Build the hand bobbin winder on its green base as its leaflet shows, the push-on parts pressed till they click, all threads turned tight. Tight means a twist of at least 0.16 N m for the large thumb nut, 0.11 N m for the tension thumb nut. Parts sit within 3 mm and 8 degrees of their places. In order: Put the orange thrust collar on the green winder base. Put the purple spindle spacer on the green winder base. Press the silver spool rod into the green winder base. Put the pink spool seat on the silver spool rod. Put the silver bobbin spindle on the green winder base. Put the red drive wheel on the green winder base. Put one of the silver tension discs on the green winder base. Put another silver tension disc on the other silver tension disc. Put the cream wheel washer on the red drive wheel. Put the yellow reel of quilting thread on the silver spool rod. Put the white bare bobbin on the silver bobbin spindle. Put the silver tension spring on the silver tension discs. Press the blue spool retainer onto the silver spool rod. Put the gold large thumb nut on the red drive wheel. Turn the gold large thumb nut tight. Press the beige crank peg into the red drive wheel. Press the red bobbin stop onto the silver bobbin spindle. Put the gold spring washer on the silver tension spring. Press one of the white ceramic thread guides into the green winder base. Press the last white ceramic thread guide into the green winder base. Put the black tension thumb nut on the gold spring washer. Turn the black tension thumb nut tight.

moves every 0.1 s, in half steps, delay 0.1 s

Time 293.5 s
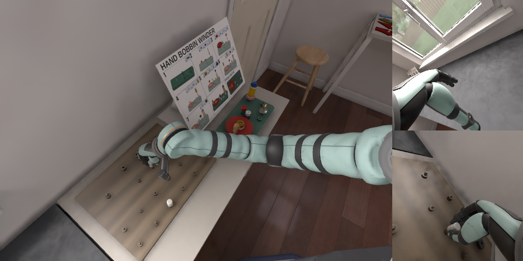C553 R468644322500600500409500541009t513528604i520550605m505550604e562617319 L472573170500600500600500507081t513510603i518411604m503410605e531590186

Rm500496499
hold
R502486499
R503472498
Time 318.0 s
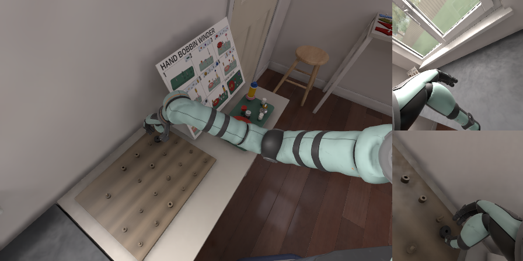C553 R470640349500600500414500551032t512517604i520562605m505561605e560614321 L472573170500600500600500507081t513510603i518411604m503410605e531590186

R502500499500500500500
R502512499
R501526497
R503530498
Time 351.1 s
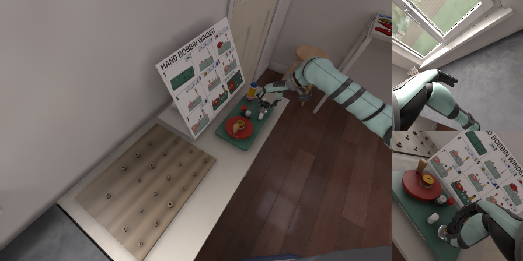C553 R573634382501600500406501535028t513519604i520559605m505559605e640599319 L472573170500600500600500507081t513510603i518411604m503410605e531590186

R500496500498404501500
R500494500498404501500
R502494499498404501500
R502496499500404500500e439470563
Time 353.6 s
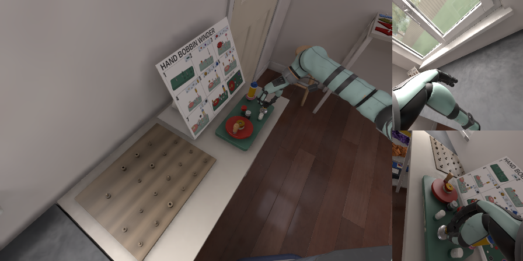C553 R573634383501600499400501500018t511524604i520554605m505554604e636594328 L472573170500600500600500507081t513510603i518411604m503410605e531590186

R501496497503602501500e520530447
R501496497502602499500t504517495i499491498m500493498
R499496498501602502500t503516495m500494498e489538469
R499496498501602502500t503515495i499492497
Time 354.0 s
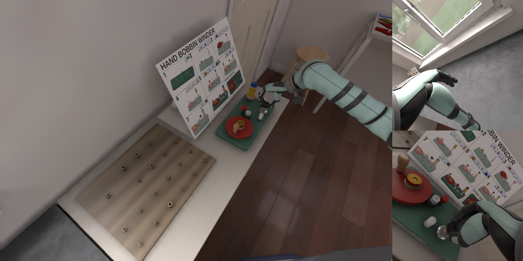C553 R573634383501600500430501571018t513524604i520554605m505554604e641599317 L472573170500600500600500507081t513510603i518411604m503410605e531590186

R499498498500604500500t503513497i498493498m500496499e448554493
R499498498502604499500t503510497i498495498m501497499
R499496498501604497500e399568505
R500496500501602497500t502509498i499495499m500498499
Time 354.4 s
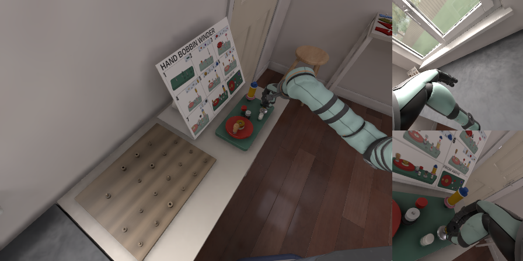C553 R573634383499600500501500600018t513523604i520555605m505554605e631611314 L472573170500600500600500507081t513510603i518411604m503410605e531590186

R500496500501602497500t502511497i499494499m500497499
R499496498501600497500t503515496i499493498m500496498
R499496498500584496500t503515496i499494498m500496499
R499496498498562497500e369508493
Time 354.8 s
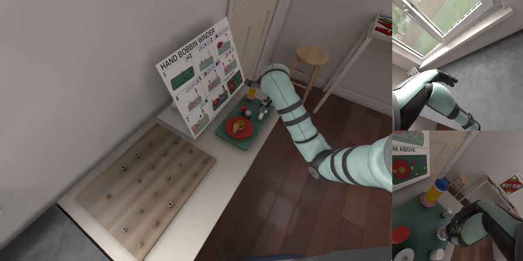C553 R573634383499600501570501572018t512523604i520554605m505554604e599625312 L472574170500600500600500507081t513510603i518411604m503410605e531590186

R499496498499534498500t503513497
hold
hold
Rt504511497
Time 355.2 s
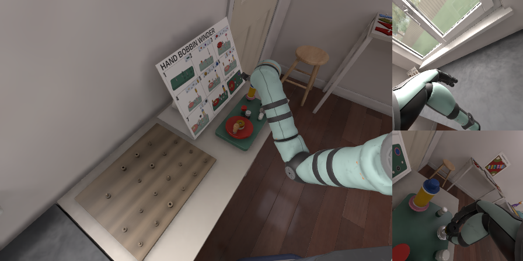C553 R573634383499600500584501555018t512524604i520554605m505554605e581626310 L472573170500600500600500507081t513510603i518411604m503410605e531590186

R502496499499496498500t503508498i500495499m500497499
R502496499499484498500t501503500i500498500m500499500
R502496499500466500500t499500500i500501500m500501500
R502496499501440502500t499499500i499501500m500501500
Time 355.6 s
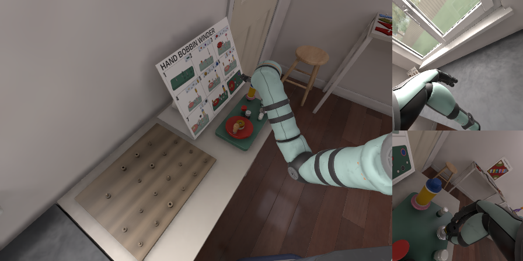C553 R573633383500600500578500562020t513523605i520555606m505555605e584626311 L472574170500600500600500507081t513510603i518411604m503410605e531590186

R503496501501416502500t499498500i500502500m500502500
R503496498500406500500t500498500i500502500m500502500
R503496498498404501500t500498500i500502500m500502500
R503496498498402504500
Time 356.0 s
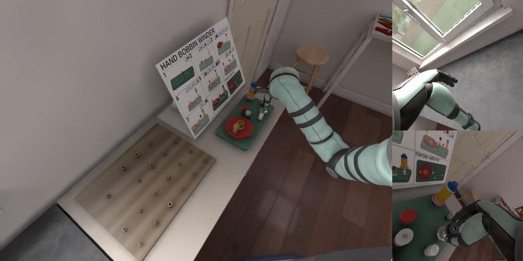C553 R573634383501600500527499596025t512520605i520557606m505557605e610622312 L472573170500600500600500507081t513510603i518411604m503410605e531590186

R502496496499402503500i500501500m500501500
R501496497499404503500
R502496499499404503500i500501500m500501500
R503496501499404503500e544448516
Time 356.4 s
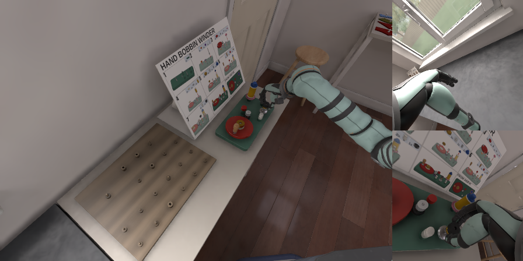C553 R573634382502600500455501589027t512519605i520558606m505559605e635608313 L472573170500600500600500507081t513510603i518411604m503410605e531590186

R504494500499404503500
R503494501499404503500e505464536
R503494501499404503500
R503496501499404503500e475476552
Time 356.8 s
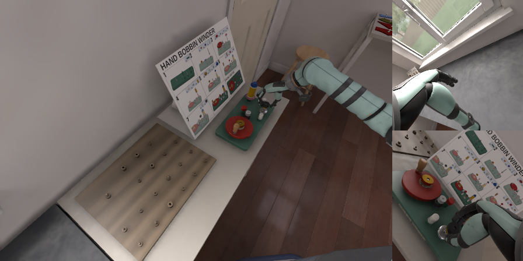C553 R573634382501600500407501536027t512519605i520559606m505559605e641598319 L472573170500600500600500507081t513510603i518411604m503410605e531590186

R500496500499404503500
R500494500499402503500
R500494500498402501500
R502494499500404500500
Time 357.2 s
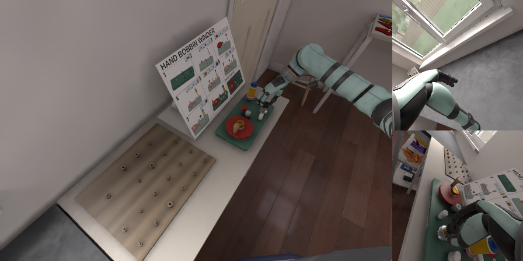C553 R573634383500600500407500463027t512519605i520559606m505559605e634592331 L472573170500600500600500507081t513510603i518411604m503410605e531590186

R502494499500406500500e438468557
R500494500500422500500
R500494500500442500500
R502494499501468497500
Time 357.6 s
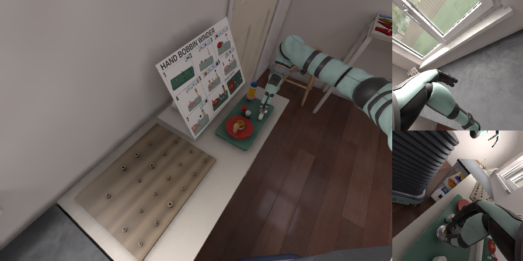C553 R573634383499600500447499415027t512519605i520559606m505559605e622585342 L472574170500600500600500507081t513510603i518411604m503410605e531590186

hold
hold
hold
R501498497500502500500t500504500i500496500m500497500
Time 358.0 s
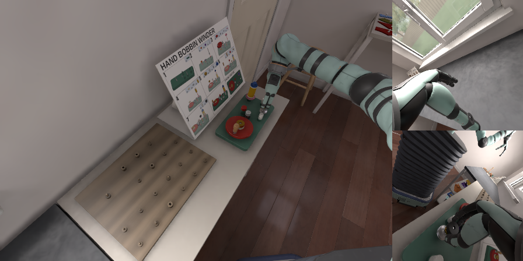C553 R573633383500600500455500411027t512519605i520559606m505559605e619583345 L472573170500600500600500507081t513510603i518411604m503410605e531590186

R501498497500504500500t501504499i500498499m500499499
R502496499501508502500t501511498i500495499m500495499
R503496498501514502500t500501500i500499500m501499500
R502496496500530500500t501507498i500496499m500497499
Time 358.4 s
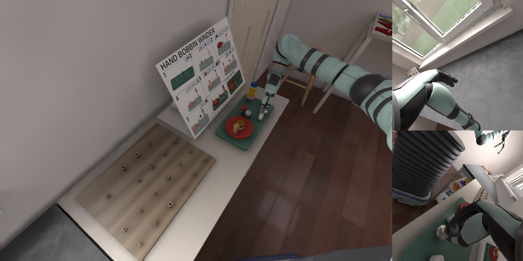C553 R573634383500600500451500413020t513523604i520556605m505556605e620584344 L472573170500600500600500507081t513510603i518411604m503410605e531590186

R502496496500550500500t502515495i499492498m500494498
R502496496500574500500t503521493i499490497m500492497e543532459
R502496496500594500500
R502496496501602502500t504521493i498490497m500492497
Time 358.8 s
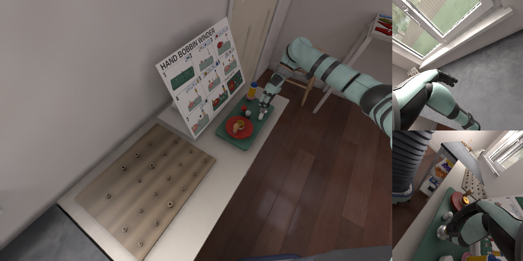C553 R573634383501600500417501444018t511524604i520555605m505554604e627588338 L472573170500600500600500507081t513510603i518411604m503410605e531590186

R501496497501602502500t504520493
R501496497501604502500t505519494m499493498e542532434
R501496497501604502500t505518494i499491498m499494498
R501496497501602502500t504516495i499492498m500495498e523526447
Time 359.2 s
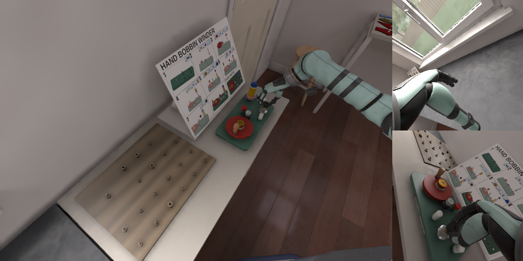C553 R573634383501600500402501520018t512524604i520555605m505554604e639594325 L473573170500600500600500507081t513510603i518411604m503410605e531590185

R501498497501602502500t503514496i499493498m500496498e505532458
R499498498501604502500t503512497i499494498m500497499
R499496498501604502500t503510497i499495498m500498499e469548483
R499496498502604499500i499495499
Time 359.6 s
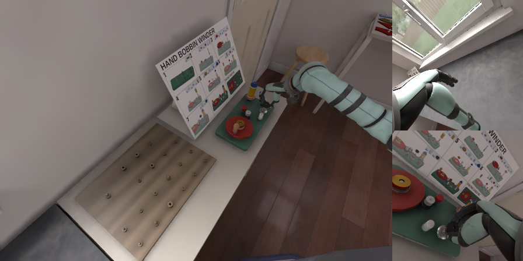C553 R573634383500600499445501583018t512524604i521555605m505554604e641600316 L473573170500600500600500507081t513510603i518411604m503410605e531590185

R499496498502604499500e426562504
R499496498502604499500t503514496i498493498m500496499
R499496498501602497500t503517495i498492498m500495499
R498496501501604497500i498491497m500494498
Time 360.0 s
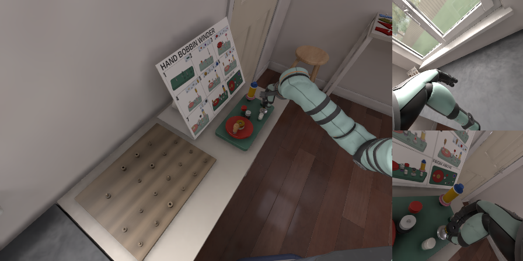C553 R573634382499600500521501598018t512524604i520555605m505554604e626614315 L472573170500600500600500507081t513510603i518411604m503410605e531590186

R498496501501600497500
R500496500501584497500t504516495i499493498m500496498e333532488
R499496498501562497500t505514496i500495499m500497499e364512489
R501496497500534496500
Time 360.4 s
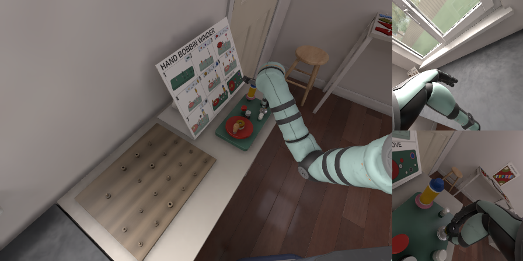C553 R573634383499600500578501563018t511523604i520554605m505554604e591626312 L472573170500600500600500507081t513510603i518411604m503410605e531590186

Rt505512497
hold
R500496500500500500500t504511497m500497499
R500496500500498500500t503508498i499496499m500498499
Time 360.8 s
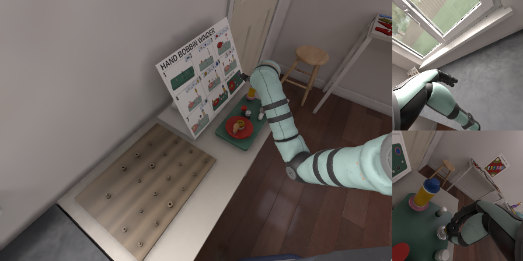C553 R573634382500600500583500555018t512524604i520555605m505554605e582626311 L472573170500600500600500507081t513510603i518411604m503410605e531590186

R500496500500484500500t501503500i500499500m500499500
R500496500500466500500t500499500i500501500m500501500e538504494
R501496502500438500500t500499500i500501500m500501500
R503496501500414500500t500498500i500502500m500502500
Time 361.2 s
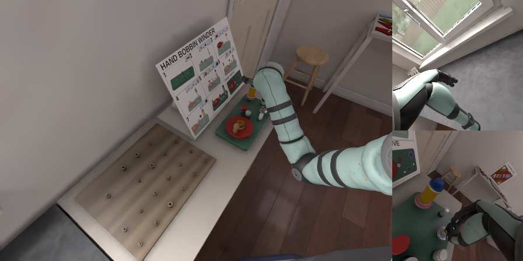C553 R573634383500600500571500570021t512522605i520556606m505556605e586627310 L472573170500600500600500507081t513510603i518411604m503410605e531590186

R503496498498404501500t500498500i500503500m500502500e662462508
R505496497498400501500
R504496495499400503500t500499500
R502496496498402504500
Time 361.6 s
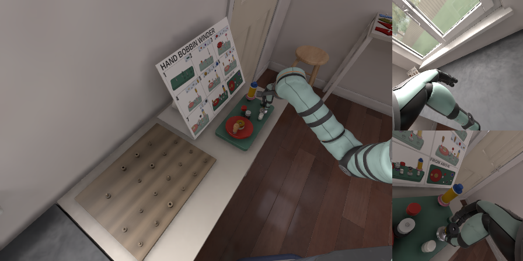C553 R573634383502600500506499600026t513520605i520558605m505558605e618619312 L473573170500600500600500507081t513510603i518411604m503410605e531590186

R502496499498402504500i500501500e580440502
R502496499499400503500m500501500
R503496498499400503500e542450517
R504496500499402503500
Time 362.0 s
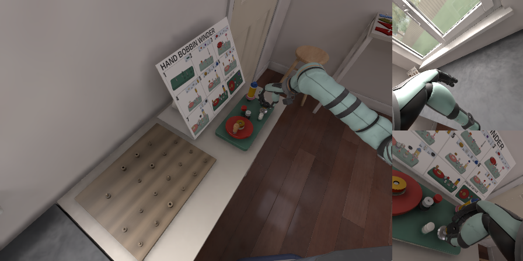C553 R573634382502600500436501577027t513520605i520559605m505559605e637605314 L472573170500600500600500507081t513510603i518411604m503410605e531590186

R503496501499402503500e503464540
R503496501499402503500
R500496500499402503500e473472557
R501496497498400501500
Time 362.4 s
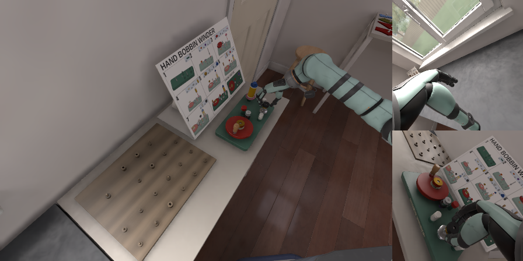C553 R573634383501600500401501513027t513519605i520559606m505559605e639597322 L472573170500600500600500507081t513510603i518411604m503410605e531590186

R501496497498400501500
R502494499500400500500e444466567
R502494499500400500500
R502496499500404500500
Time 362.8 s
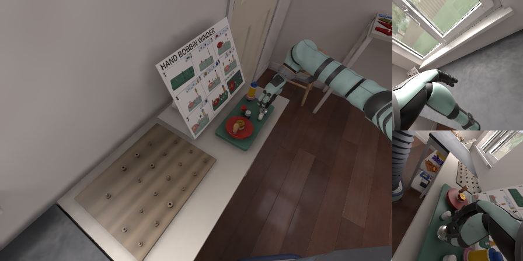C553 R573634383500600500420500441027t513519605i520559606m505559605e629590335 L472573170500600500600500507081t513510603i518411604m503410605e531590186

R500494500500420500500
R502494499499440498500
R502494499499468498500
hold
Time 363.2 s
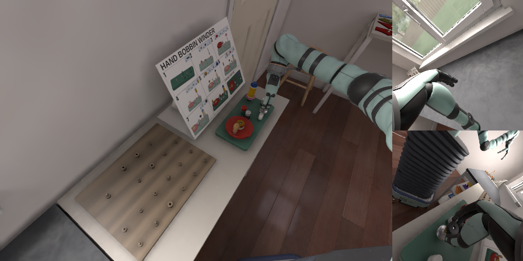C553 R573634383499600499461499408027t513519605i520559606m505559605e618583345 L472573170500600500600500507081t513510603i518411604m503410605e531590186

R503496498502498499500
hold
hold
R501496497500502500500t500504500i500496500m500498500
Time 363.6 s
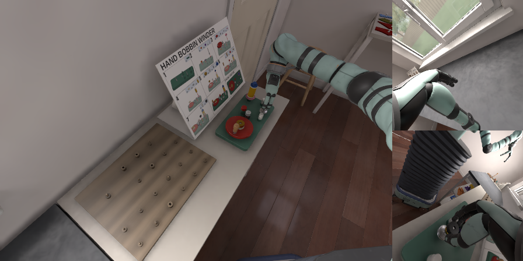C553 R573633383500600500463500407027t513519605i520559606m505559605e617583345 L472573170500600500600500507081t513510603i518411604m503410605e531590186

R501496497500506500500i499498500m500499500
R501498497500510500500t501510498i499495499m500496499
R503498498500514500500t500501500i500497500m500497500
R503496498500530500500t501508498i500496499m500497499
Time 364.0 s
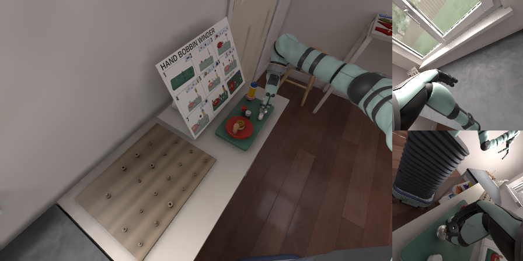C553 R573634383500600500458500409021t513523604i520556605m505556605e618583345 L472573170500600500600500507081t513510603i518411604m503410605e531590186

R502496496500548500500t502515495i499492498m500495498
R501496497501568502500t503521493i498490497m500492497
R501496497501586502500
R502496496500592500500t503520493i498490497m500492497
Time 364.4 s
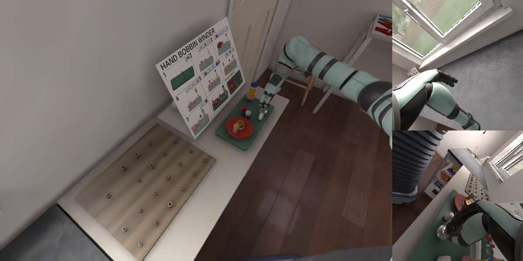C553 R573634383500600500424500435018t512524604i520555605m505555604e625586340 L472573170500600500600500507081t513510603i518411604m503410605e531590186

R501496497500592500500i499490497
R501496497501594502500t503518494i499491497m499493498e545530439
R501496497501594502500t503516495i499492498m499494498
R501496497501592502500t503514495i499493498m500495498e532522447
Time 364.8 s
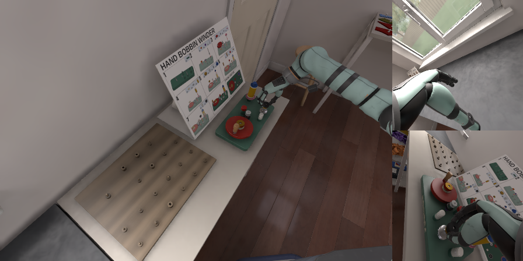C553 R573634383501600499400501502018t511525604i520555605m505555604e637592328 L472573170500600500600500507081t513510603i518411604m503410605e531590186

R499496498501590502500t505510497i499495499m500497499
R500496500501574502500e511518468
R499496498501554502500t508508498i498496499m500498499
R500496496503530501500t509509498
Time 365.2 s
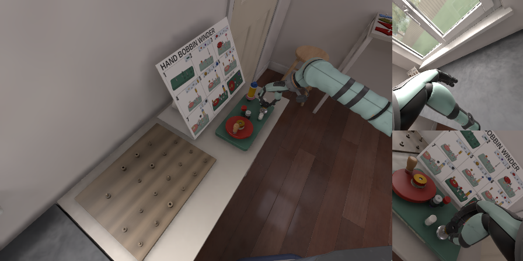C553 R573634383500600500419500559018t509524604i521555605m505554604e643596319 L472573170500600500600500507081t513510603i518411604m503410605e531590186

R500496496502510499500
R498496497500502500500t508512497i499494498m500498499
Rt508515496i499493498m500496499
Rt508518494i499491497m499495498
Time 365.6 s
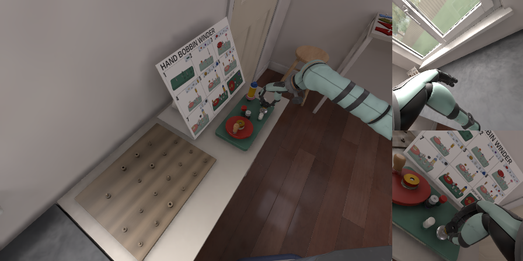C553 R573633383499600501425499566018t510524604i520555605m505554604e643597317 L473573170500600500600500507081t513510603i518411604m503410605e531590186

Rt509524491i498488496m499492497
Rt509525491i498487496
R498498497499500498500t509526490m500492497
hold
Rt510525490i498486495
hold
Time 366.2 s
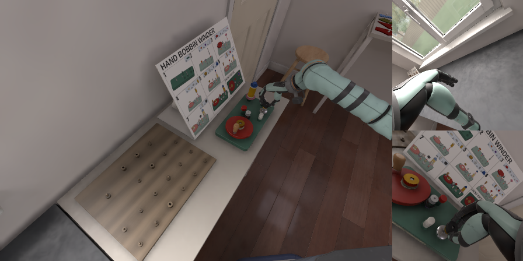C553 R573633383500600500425500567016t511525604i521554605m505553604e643597317 L473573170500600500600500507081t513510603i518411604m503410605e531590186

R498498497500500500500
R498498497500504500500
R498496497500516500500
R498496497500530500500
R495498496498538501500
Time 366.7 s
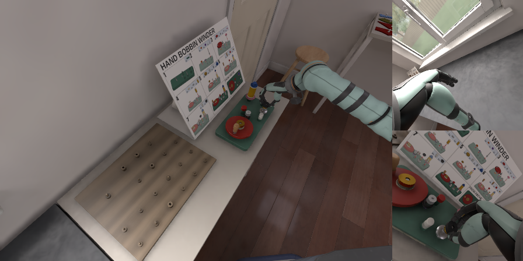C553 R573633383500600501432499573016t510525604i522554605m505552604e643598316 L473573170500600500600500507081t513510603i518411604m503410605e531590186

R495498496497542499500t512525490i496486495
R496498498499544498500
R496498498500546500500e473530497
R498496497500542500500t514526489
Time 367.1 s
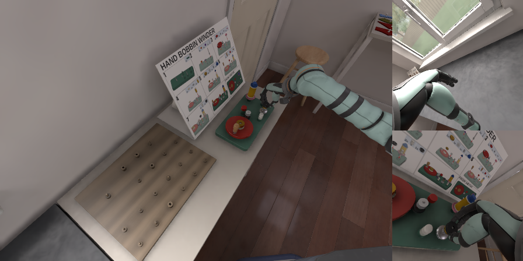C553 R573633383500600500459499591016t509525604i521554605m505552604e640601315 L473573170500600500600500507081t513510603i518411604m503410605e531590186

R496496498499538498500
R495498496499532498500
R494498497500528500500t516525489m500496498
R494498497500522500500
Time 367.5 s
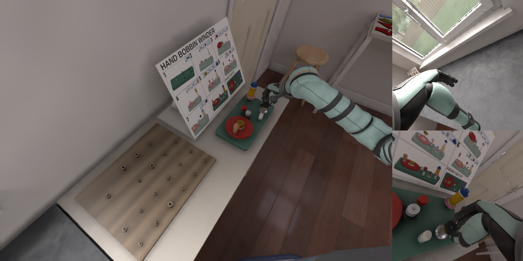C553 R574633383500600501485499599013t508527603i520554605m505550603e635607315 L473573170500600500600500507081t513510603i518411604m503410605e531590186

R491496496499516498500i498485494m500497499
hold
hold
hold
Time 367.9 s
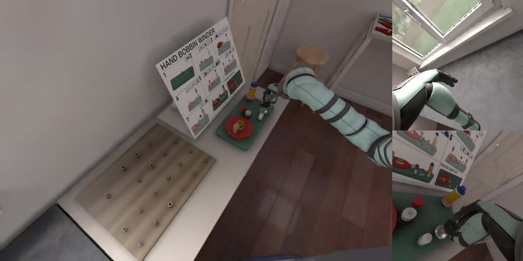C553 R574633383500600501495499600013t508527603i521554605m505550603e632609315 L473573170500600500600500507081t513510603i518411604m503410605e531590186

R499496498500500500500
hold
Ri496483494m500499500
hold
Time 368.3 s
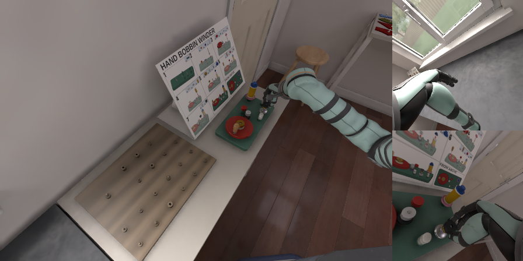C553 R575633383500600501496499600012t510527603i521555605m505548602e633609314 L473573170500600500600500507081t513510603i518411604m503410605e531590185

Rt512521492i497485495
Rt506509498i500494498
Rt500499500i501500500
Rt500499500i501501500m500501500
Rt501499500i501502500m500502500
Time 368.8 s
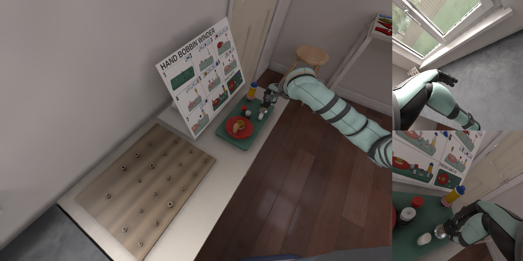C553 R574633383500600501496499600014t508525604i520555605m505548603e633609315 L473573170500600500600500507081t513510603i518411604m503410605e531590186

R496498498t502499500i501502500m500503500
Rt502496500i501504500m500506500
Rt504495500i500503500m500508501
Rt505496500i499501500m501509502
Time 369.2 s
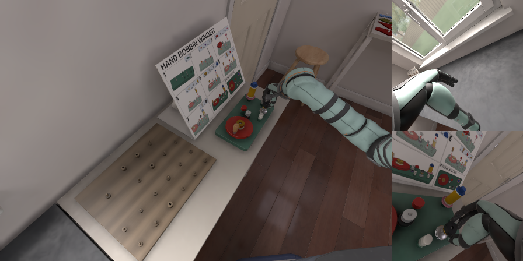C553 R574633383500600501496499600021t508522604i521558605m505552603e632609315 L472573170500600500600500507081t513510603i518411604m503410605e531590185

Rm501505502
Rt501500500m500501501
hold
hold
hold
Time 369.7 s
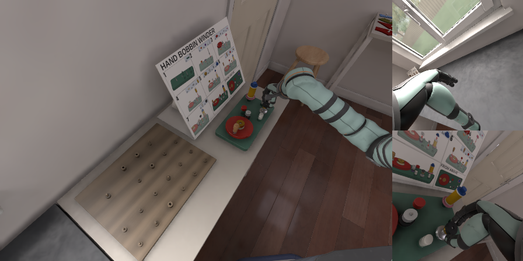C553 R574633383500600501495499600028t513519604i520559605m505559605e632609315 L472573170500600500600500507081t513510603i518411604m503410605e531590186

R499498498t500503500i500496500m500496500
R496498498t500509500i500490500m500491500
R496496498498500501500t500502500i500499500m500499500
Rt501509498i499497498m500498498
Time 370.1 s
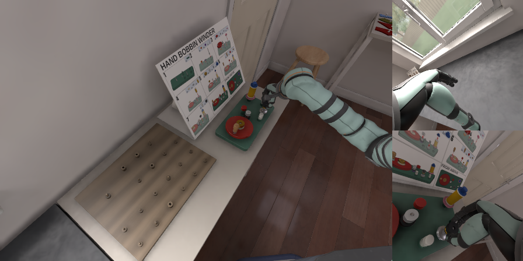C553 R573634383500600501495499600020t512522604i520555606m505554605e632609315 L472573170500600500600500507081t513510603i518411604m503410605e531590186

R502496499500502500500t503518494i499493497m500494496
R502496499t503523491i499489496m500490495
Rt503522492m500491497
R500496500500504500500t503523492i498489497m500490497
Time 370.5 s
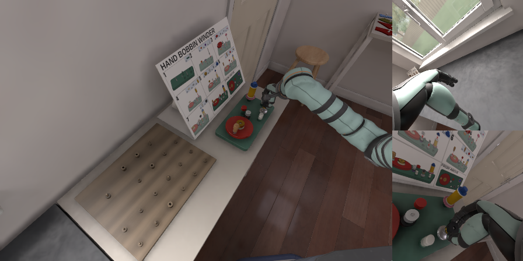C553 R573634382500600500496500600018t512524604i520554605m505554604e631609315 L472573170500600500600500507081t513510603i518411604m503410605e531590186

R500494500500516500500
R502496499500530500500
R502496499500540500500t505523492m499490496
R502496499500544500500
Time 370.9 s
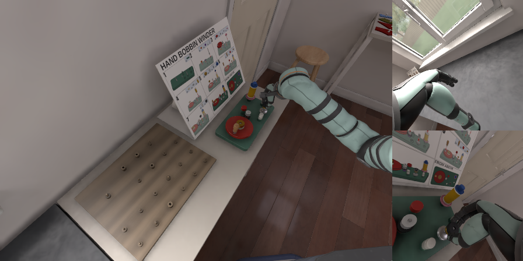C553 R573634383500600500512500599017t510524604i520553605m506554605e628612316 L472573170500600500600500507081t513510603i518411604m503410605e531590186

R502496499502546499500
R502496499502546499500t509523491
R503496498500542500500
R503496498500538500500
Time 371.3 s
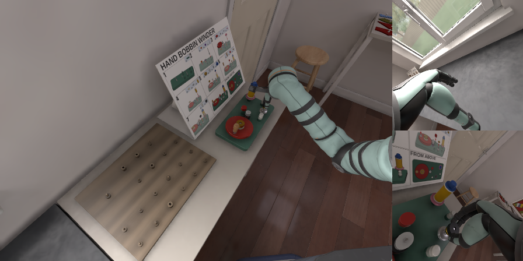C553 R573634383500600500544500590016t507524603i520552605m505554605e614619315 L472573170500600500600500507081t513510603i518411604m503410605e531590186

R502496499499534498500t511523491m500489495
R502496499499528498500e449512500
R502496499502522499500t514523491i497490496
R502496499502516499500
